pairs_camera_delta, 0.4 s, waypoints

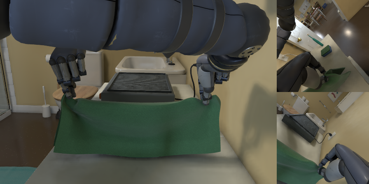R 153 10 505, 10 81 58, 7 -59 80, 0, tips 14 34 124, 17 48 125, 6 45 63, -10 43 56, -22 42 51. L -162 3 513, 15 97 17, 4 -18 98, 0, tips 14 -33 125, 17 -48 125, 6 -45 63, -10 -43 56, -22 -42 51. Camera 314, 1 -96 -29

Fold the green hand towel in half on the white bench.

R: position x=+1 y=+0 z=+0 grip=+1 thumb thumb_x=+5 thumb_y=+32 thumb_z=-14 index index_x=+7 index_y=-31 index_z=-19 middle middle_x=+0 middle_y=-1 middle_z=+1 ring ring_x=+0 ring_y=+0 ring_z=+0 little little_x=+1 little_y=-1 little_z=+1 | L: position x=+0 y=+1 z=+1 thumb thumb_x=+5 thumb_y=-35 thumb_z=-15 index index_x=+6 index_y=+29 index_z=-17 middle middle_x=+0 middle_y=+0 middle_z=+0 ring ring_x=+0 ring_y=+0 ring_z=+0 little little_x=+1 little_y=+0 little_z=+1
